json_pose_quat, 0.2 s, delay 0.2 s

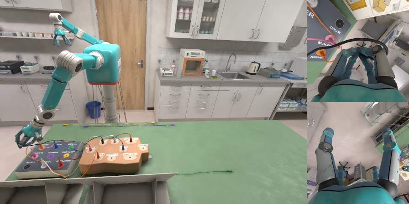R 398 -125 1448, -1 0 -100, 0 100 0, 126, tips 0 -73 123, 72 0 123, 0 72 123, -72 0 123. L 303 739 1048, 59 30 -75, -13 95 29, 2, tips 0 12 120, 5 0 122, 0 -4 121, -14 0 121. Base. Camera -309 1350 1625, -10 -88 -47, -100 9 5
{"right": {"position": [0.398, -0.125, 1.448], "rotation": [0.003, 0.001, -1.000, 0.000], "gripper": 0.126, "thumb": [0.000, -0.073, 0.123], "index": [0.072, 0.000, 0.123], "middle": [0.000, 0.072, 0.123], "ring": [-0.072, 0.000, 0.123]}, "left": {"position": [0.303, 0.739, 1.048], "rotation": [0.318, -0.015, 0.935, 0.158], "gripper": 0.002, "thumb": [0.000, 0.012, 0.120], "index": [0.005, 0.000, 0.122], "middle": [0.000, -0.004, 0.121], "ring": [-0.014, 0.000, 0.121]}, "base": [0.000, 0.000, 0.000]}

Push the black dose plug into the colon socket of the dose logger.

{"left": {"position": [0.301, 0.761, 0.971], "rotation": [0.297, 0.050, 0.933, 0.198], "gripper": 0.000, "thumb": [0.000, -0.009, 0.105], "index": [-0.030, 0.000, 0.087], "middle": [0.000, 0.029, 0.088], "ring": [0.020, 0.000, 0.093]}}
